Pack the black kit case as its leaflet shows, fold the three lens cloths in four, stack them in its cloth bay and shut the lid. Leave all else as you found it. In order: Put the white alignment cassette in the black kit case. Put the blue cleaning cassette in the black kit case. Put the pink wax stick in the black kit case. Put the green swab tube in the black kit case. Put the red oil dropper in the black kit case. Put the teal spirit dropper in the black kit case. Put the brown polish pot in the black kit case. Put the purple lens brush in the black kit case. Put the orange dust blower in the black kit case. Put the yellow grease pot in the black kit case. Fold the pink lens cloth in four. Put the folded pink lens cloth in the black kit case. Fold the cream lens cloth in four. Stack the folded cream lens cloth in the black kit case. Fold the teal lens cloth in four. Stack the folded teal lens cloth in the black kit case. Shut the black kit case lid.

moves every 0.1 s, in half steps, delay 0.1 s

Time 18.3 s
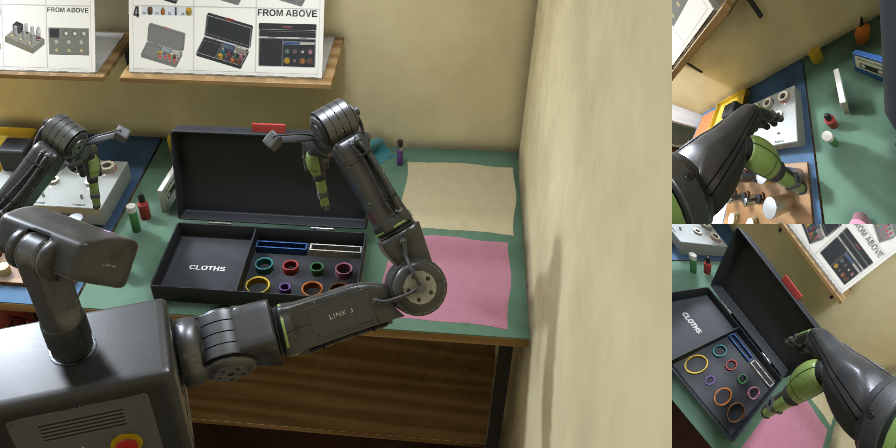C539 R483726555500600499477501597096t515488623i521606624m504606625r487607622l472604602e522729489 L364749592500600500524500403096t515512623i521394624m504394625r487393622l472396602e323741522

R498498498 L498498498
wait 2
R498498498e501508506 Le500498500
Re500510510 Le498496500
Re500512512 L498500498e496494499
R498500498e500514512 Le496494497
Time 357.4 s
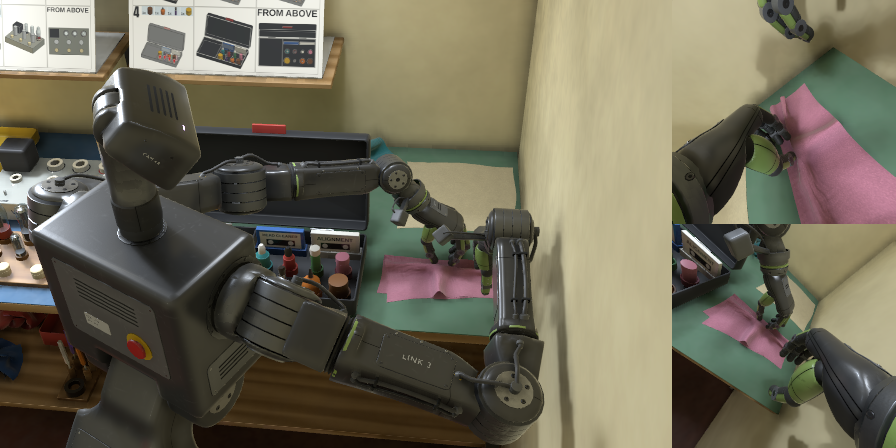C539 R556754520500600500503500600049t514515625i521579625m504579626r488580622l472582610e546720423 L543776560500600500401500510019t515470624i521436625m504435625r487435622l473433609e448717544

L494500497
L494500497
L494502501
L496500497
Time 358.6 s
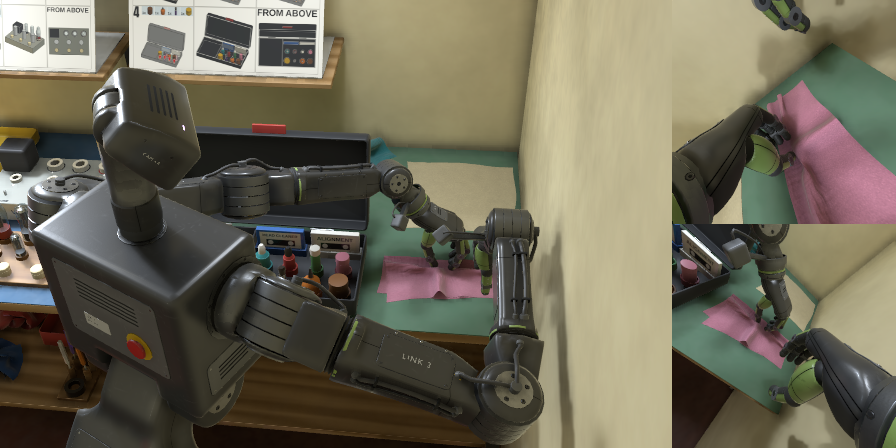C539 R556754520500600500503500600049t514515625i521579625m504579626r488580622l472582610e546720423 L543779560500600499401500510019t515470624i521436625m504435625r487435622l473433609e449717541

Lt499501500i500499501
hold
hold
L492500499t500501500i500498500
L492496499t500503500i500495500m500498500r500497500l500498500
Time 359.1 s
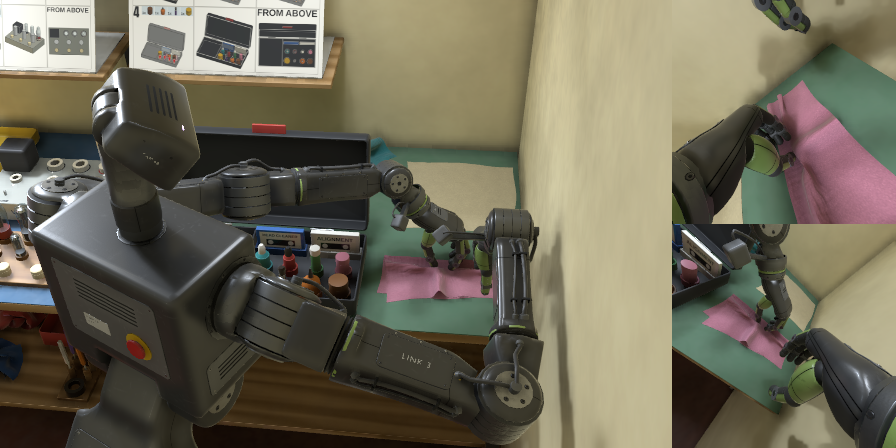C539 R556754520500600500503500600049t514515625i521579625m504579626r488580622l472582610e546720423 L543779560500600500401501510019t515471624i521437625m504436625r487435622l473433609e450717540

L492490499i500494500
L494484497t500506500i500491500m500494500r500494500l500494500
L494478499t500505500i500494500m500494500r500495500l500494500
L494474499t500506500i500496500m500494500r500494500l500494500
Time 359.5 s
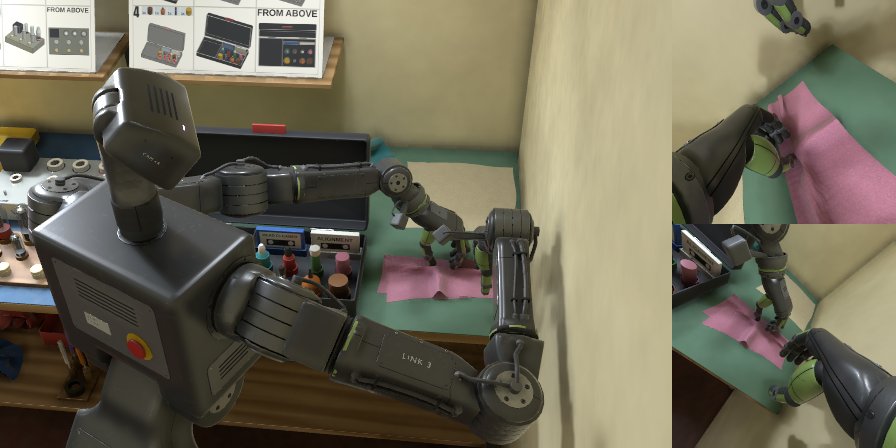C539 R556754520500600500503500600049t514515625i521579625m504579626r488580622l472582610e546720423 L543778560500600499401500510027t515474624i521431625m504433625r487432622l473430609e448717543

L494474499t500507500i500495500m500493500r500493500l500493500
L494480499
L494484497t500505500i500495500m500495500r500495499l500495500
L494488497
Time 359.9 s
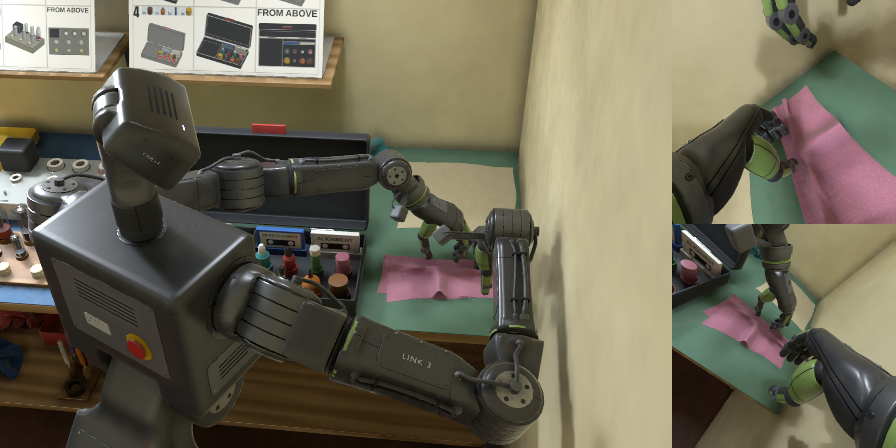C539 R556754520500600500503500600049t514515625i521579625m504579626r488580622l472582610e546720423 L543773560500600500401500510042t515482624i521424625m504424625r487424622l473422610e446716546

Li500499500
hold
hold
hold
Re497512506
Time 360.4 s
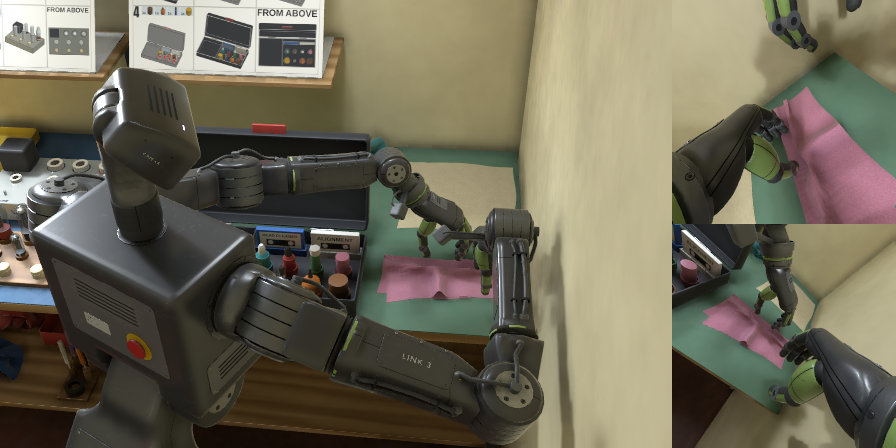C539 R556754520500600500503500600049t514515625i521579625m504579626r488580622l472582610e546720423 L543772560500600500401500510047t515484624i521422625m504422625r487421621l473419610e446716547

Re492534511
Re487550518 Le507490497
Re482560525
Re479562531
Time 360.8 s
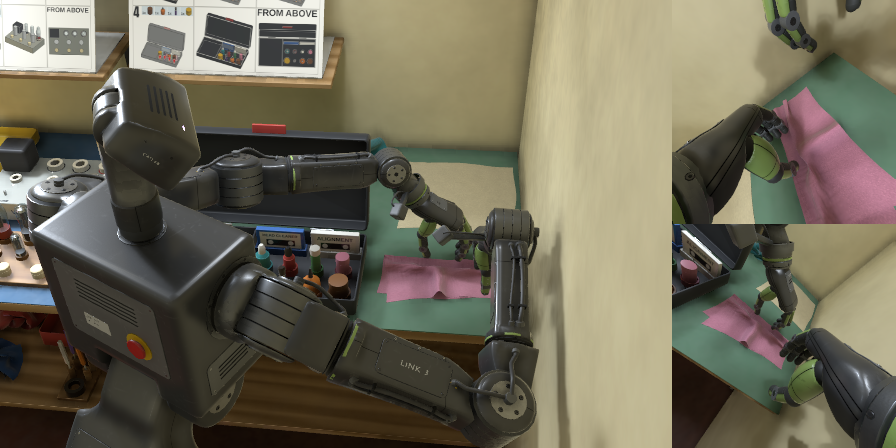C539 R556754520500600500503500600049t514515625i521579625m504579626r488580622l472582610e544726425 L543772560500600500401500510047t515484624i521422625m504422625r487421621l473419610e446715547

Re476562535
Re473560540
Re470558546
Re468556552
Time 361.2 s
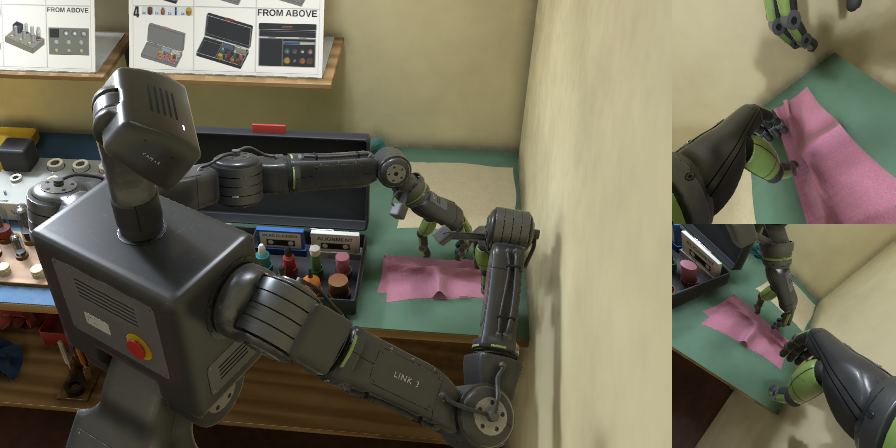C539 R556754520500600500503500600049t514515625i521579625m504579626r488580622l472582610e539739432 L543772560500600500401500510047t515484624i521422625m504422625r487421621l473419610e446715547

Re465552555
Re465544555
Re476526537
R498498500
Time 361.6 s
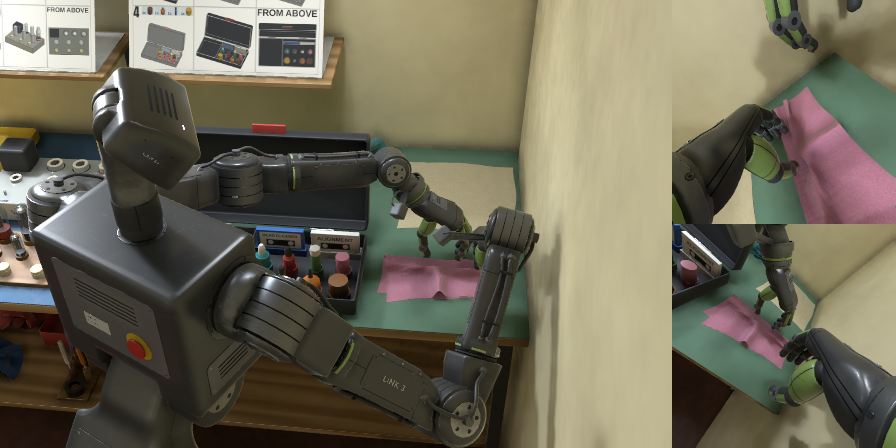C539 R556754520500600500503500600049t514515625i521579625m504579626r488580622l472582610e532751443 L543772560500600500401500510047t515484624i521422625m504422625r487421621l473419610e446715547

hold
hold
hold
R496496499
R489496502 L490496500 B501498499
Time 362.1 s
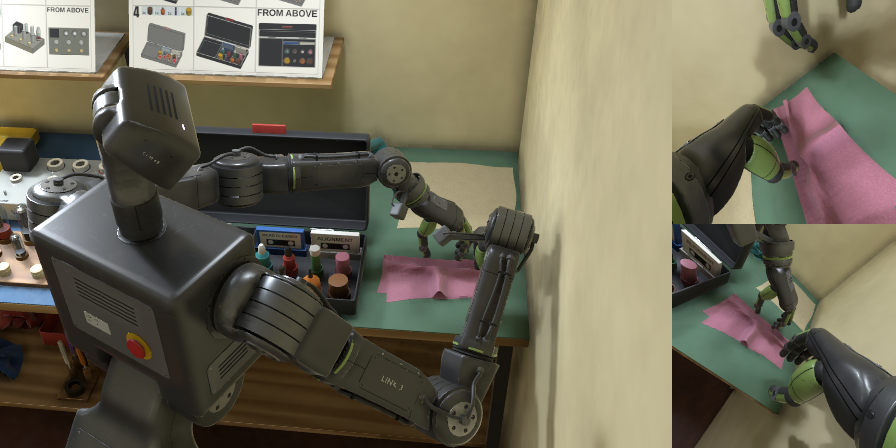C539 R556754520500600500503500600049t514515625i521579625m504579626r488580622l472582610e531752445 L543772560500600500401500510047t515484624i521422625m504422625r487421621l473419610e446715547

R483496503 L481496503500498500500 B503495498
R479498507 L475498506 B504492498
R474500508 L470500507 B505490497
R470500509500498500500 L467498507 B506488496
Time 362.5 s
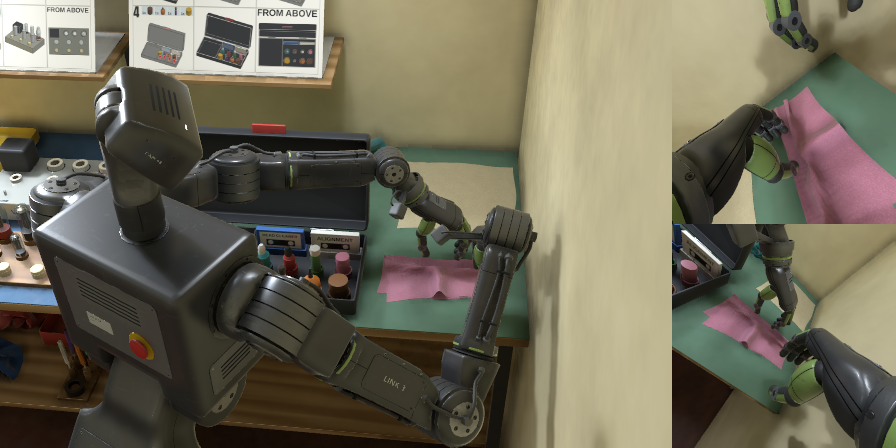C539 R556754520500600500504500600049t514515625i521579625m504579626r488580622l472582610e532752445 L542772560500600500400500510047t515484624i521422625m504422625r487421621l473419610e445715551

R468498509 L467496507500498500500 B506488496
R472498508 L468498507 B505489497
R475496506 L473498506 B504491498
R481496505500498500500 L479496505 B503494498
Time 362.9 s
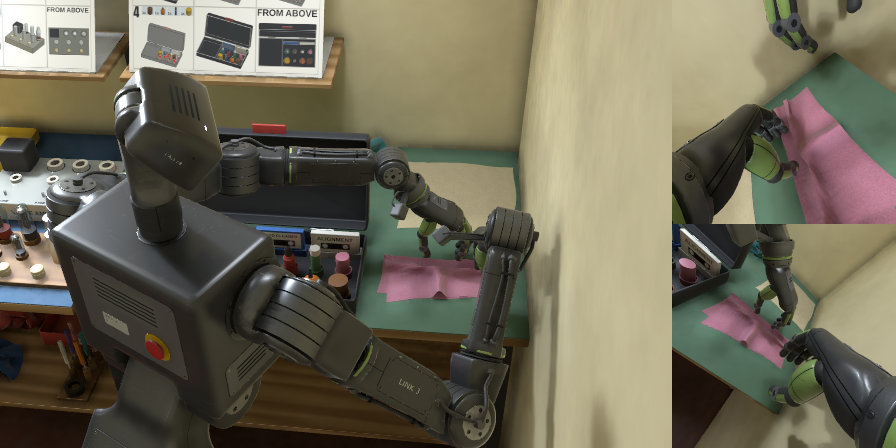C539 R556754520500600500504500600049t514515625i521579625m504579626r488580622l472582610e536754444 L543772560500600500400500510047t515484624i521422625m504422625r487421621l473419610e443717559

R489496502
hold
hold
L496498499
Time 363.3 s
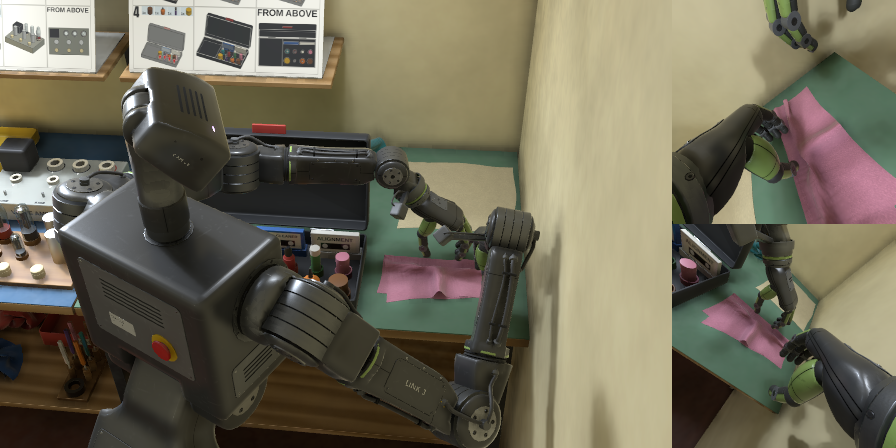C539 R556754520500600500503500600049t514515625i521579625m504579626r488580622l472582610e537754444 L543772560500600500400500510047t515484624i521422625m504422625r487421621l473419610e443717560

L500502502
L499508508500502498500
L498510510
L498512512
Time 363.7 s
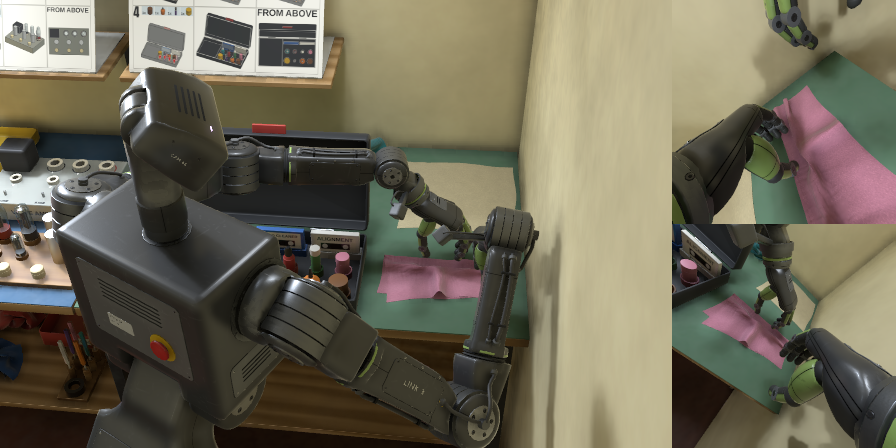C539 R556754520500600500503500600049t514515625i521579625m504579626r488580622l472582610e537754444 L543773561501600500401501511047t515484624i521422625m504422625r487421621l473419610e444718560

L499514508500502500500
L497514506
L498512502
L496508499
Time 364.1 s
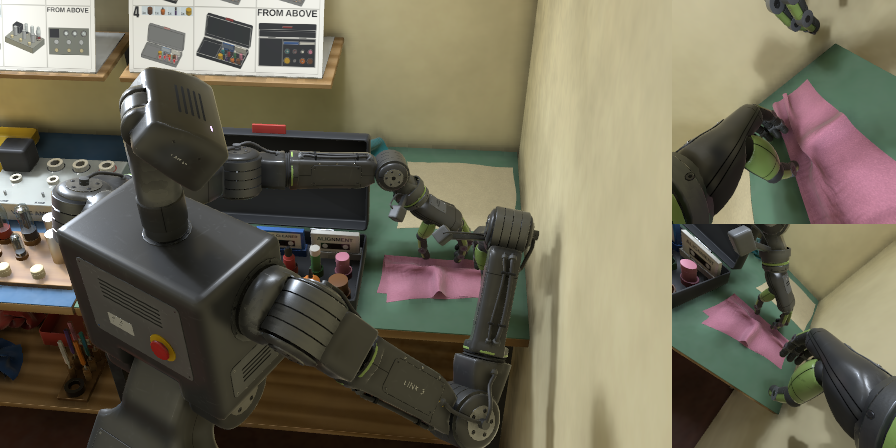C539 R556754520500600500503500600049t514515625i521579625m504579626r488580622l472582610e537754444 L543777563501600500401501512047t515484624i521422625m504422625r487421621l473419610e444719558

hold
L496500499
hold
hold
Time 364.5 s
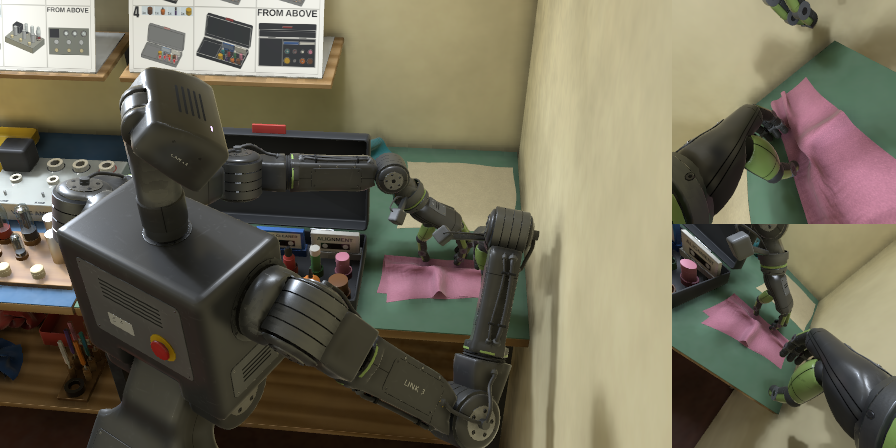C539 R556754520500600500503500600049t514515625i521579625m504579626r488580622l472582610e537754444 L543778563501600500401501512047t515484624i521422625m504422625r487421621l473419610e445720558

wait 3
L498496498
hold
L498496500
hold
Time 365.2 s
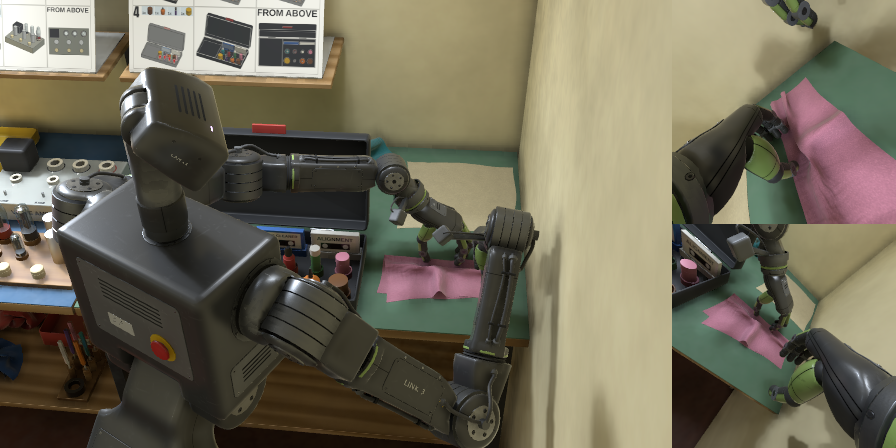C539 R556754520500600500503500600049t514515625i521579625m504579626r488580622l472582610e537754444 L543778563501600500401501512047t515484624i521422625m504422625r487421621l473419610e445720558

hold
hold
L498500500
hold
L496502497
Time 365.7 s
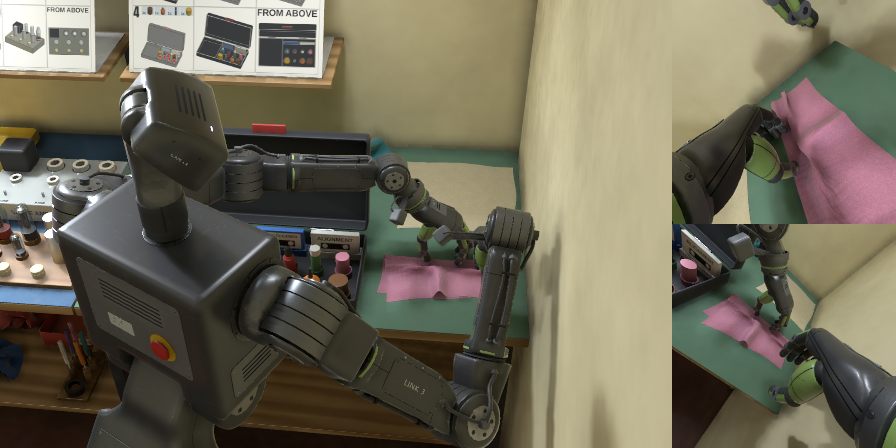C539 R556754520500600500503500600049t514515625i521579625m504579626r488580622l472582610e537754444 L543778563501600500401501512047t515484624i521422625m504422625r487421621l473419610e445720557

L496502497
L496504499
L496502499
L496504499
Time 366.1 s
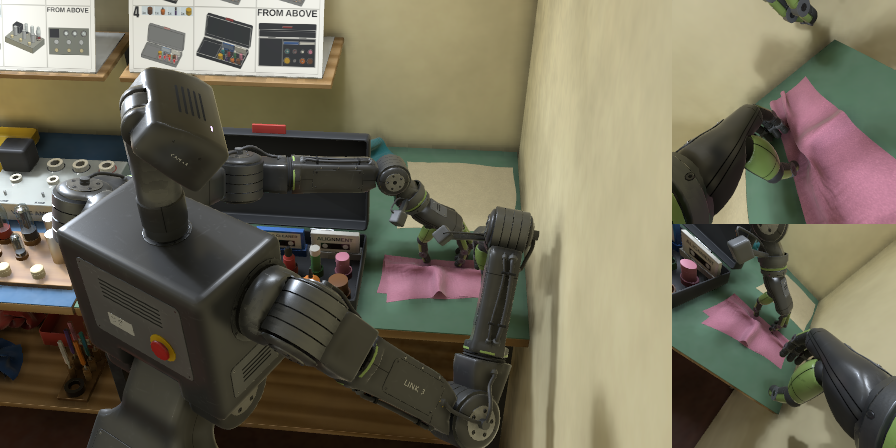C539 R556754520500600500503500600049t514515625i521579625m504579626r488580622l472582610e537754444 L543779563501600500401501512047t515484624i521422625m504422625r487421621l473419610e445721557

Lt501501500
hold
hold
L496504499500500498500
Lt501501501
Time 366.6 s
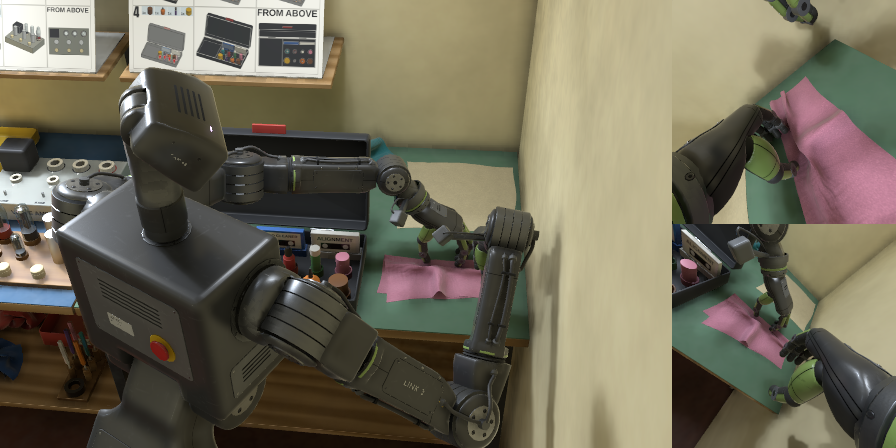C539 R556754520500600500503500600049t514515625i521579625m504579626r488580622l472582610e537754444 L543779563500600500401501512048t515485624i521422625m504422625r487421621l473419610e445721557

hold
hold
L496504499500500500500
L496504499500500502500
Lt500488500i500512500m500512500r500512500l500510500
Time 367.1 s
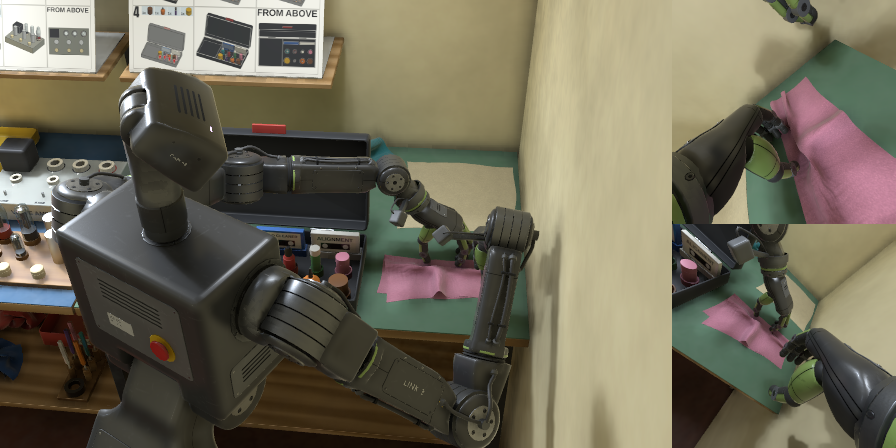C539 R556754520500600500503500600049t514515625i521579625m504579626r488580622l472582610e537754444 L543779563501600500401501512048t515485625i521422625m504422625r487421621l473419610e445721557

L496502499
Lt500487499i500512500m500512500r500512500l500510499
L496502497t500494499i500502500m500501500l500507499
Lt501490497i500503499m500501499r500505500l500507500
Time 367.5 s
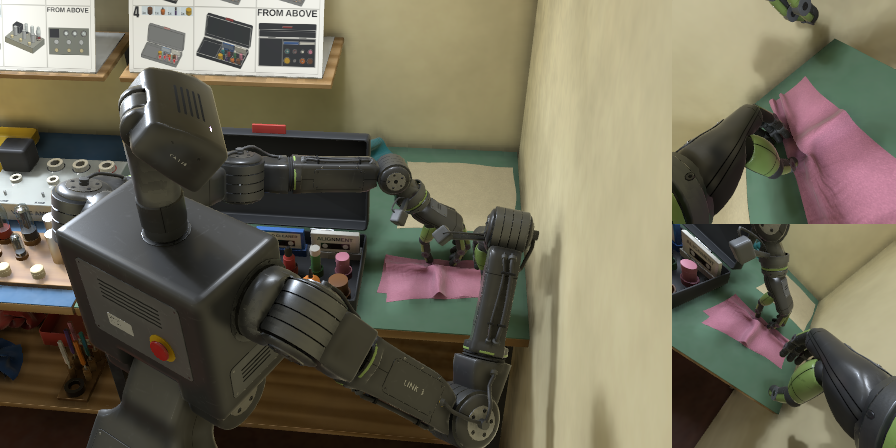C539 R556754520500600500503500600049t514515625i521579625m504579626r488580622l472582610e537754444 L543779563500600500401500512029t515477625i521433625m504433625r487433621l473429609e446720556

Lt501490498i500504499m500501499r500504500
Ll500503500
hold
L496502499t500498500i500502500m500502501r500502500l500502500
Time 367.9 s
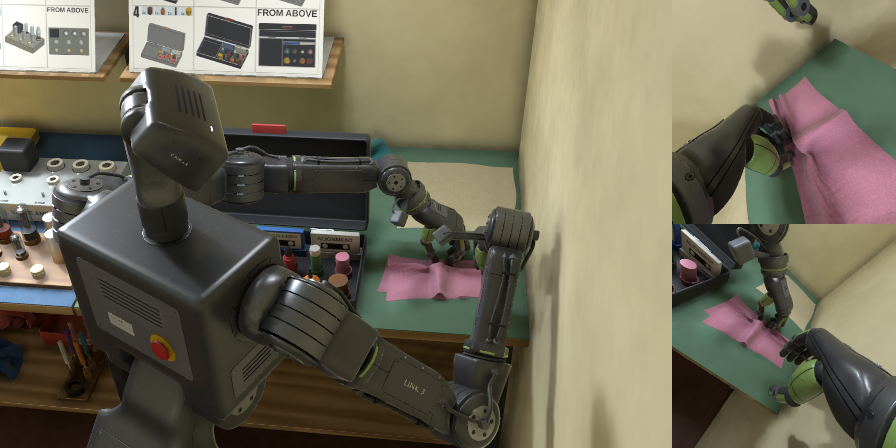C539 R556754520500600500503500600049t514515625i521579625m504579626r488580622l472582610e537754444 L544779563500600500401500512016t516467623i521437625m504435624r487438621l473436609e446721557

Lt500498500i500502500
Li500502500m500502500r500502500l500502500
Lt500498500i500503500m500502500r500502500l500502500
Lt500501500i500502500r500502500l500502500
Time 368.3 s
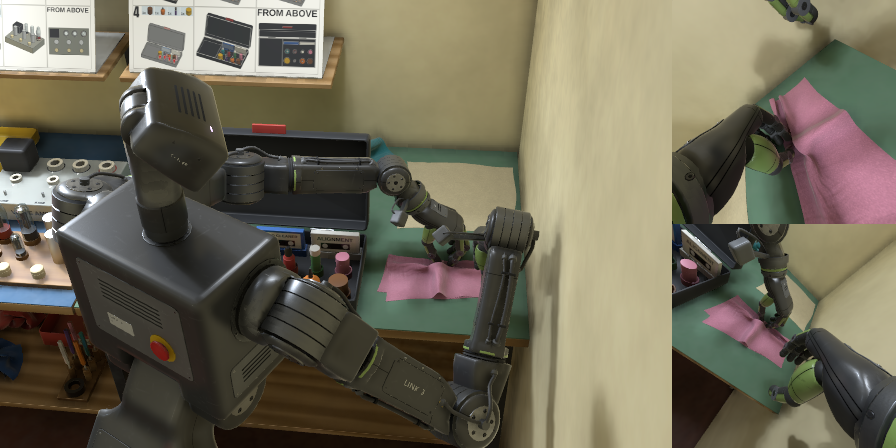C539 R556754520500600500503500600049t514515625i521579625m504579626r488580622l472582610e537754444 L544779563501600500401501512012t516464623i521438625m504437625r487440621l472438609e446721557

Li500501500r500502500l500502500
Lt499502501m500501500r500502500l500502500
Lt499502501
Lt499502501
Ll500501500
Lr500501500
hold
Lt500503500
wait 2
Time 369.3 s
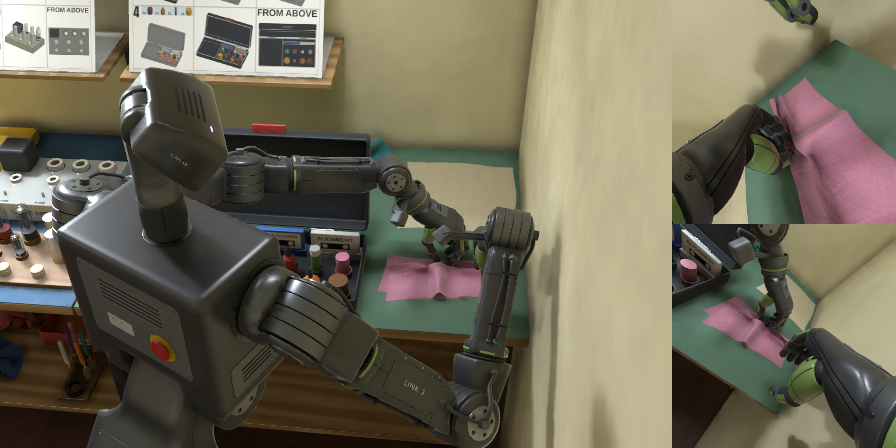C539 R556754520500600500503500600049t514515625i521579625m504579626r488580622l472582610e537754444 L544779563501600500401501512013t515467623i521438625m504438625r487444621l472442609e446721557

Lt500502501
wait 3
L494502499
hold
L494502499501500496500i500500501r500498500l500498500
L494502499499500494500t500497500i500503500m500504500r500504500l500503500
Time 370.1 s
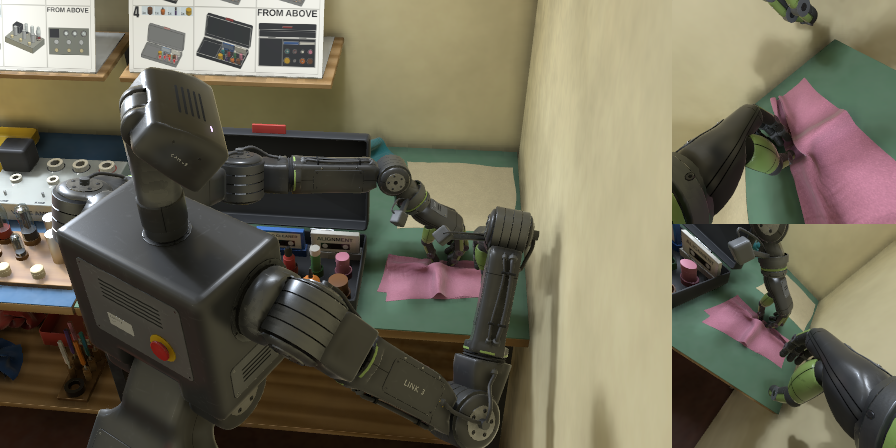C539 R556754520500600500503500600049t514515625i521579625m504579626r488580622l472582610e537754444 L544779563501600500401501512014t515467624i521438625m504438625r487444621l472442609e446721557

L494502501i500504500l500505500
L496502501500500498500t500497501i500506500m500504501
L498502500t500497500m500505500r500505500l501505500
Lt499496500i500505500m500505500r500505500l500505500
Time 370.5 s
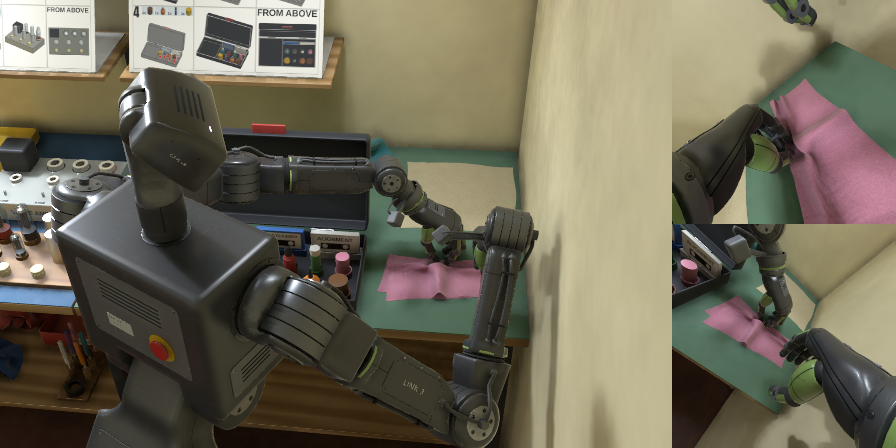C539 R556754520500600500503500600049t514515625i521579625m504579626r488580622l472582610e537754444 L543779563503600500401503512008t516466625i521443626m504442626r487448621l472446609e444721558

L498502500t500494500i500506500m500506500r500505500l500505500
Li500506500m500506500
L496502499t500493499i500507498m500507499
L494502501t500492499m500502499
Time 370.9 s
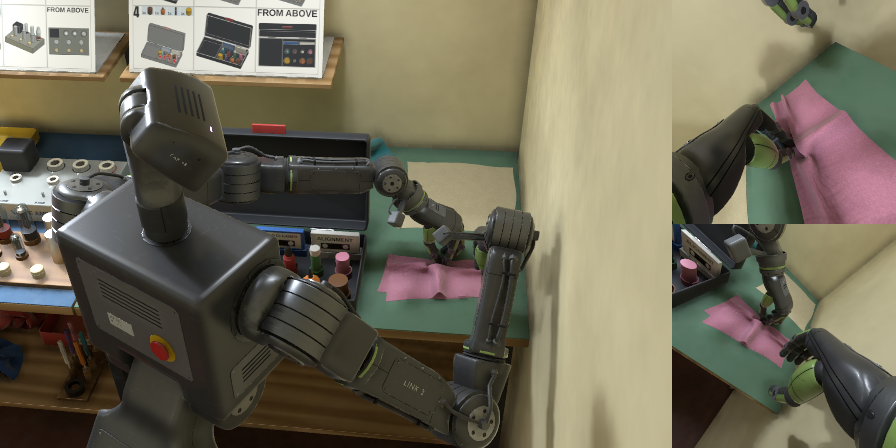C539 R556754520500600500503500600049t514515625i521579625m504579626r488580622l472582610e537754444 L544779563504600500401504512000t515462625i521448626m504447627r487453621l472451609e444721558

L494500501t500493500i500503499
Lt500492499
L496502501m500501500
Lt501491497i499505498m500505499
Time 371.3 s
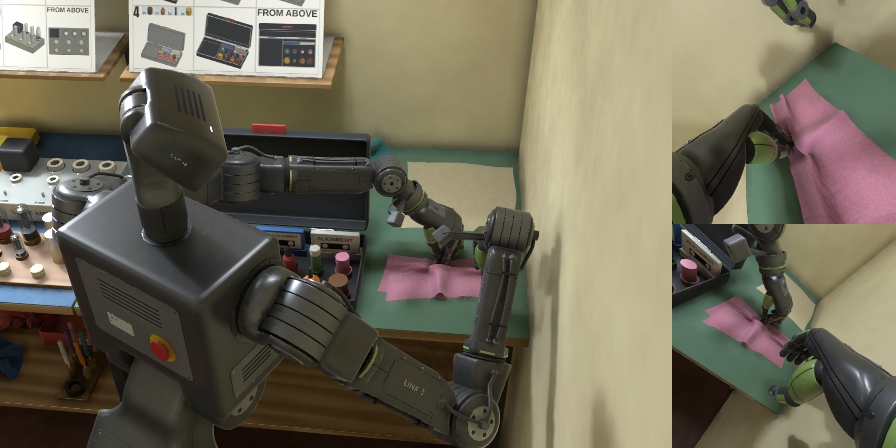C539 R556754520500600500503500600049t514515625i521579625m504579626r488580622l472582610e537754444 L543779563504600500401504512000t515459626i522450625m504448626r487453621l472451609e444721558

Lt501487496i499508497
hold
Lm501503499
L498500500
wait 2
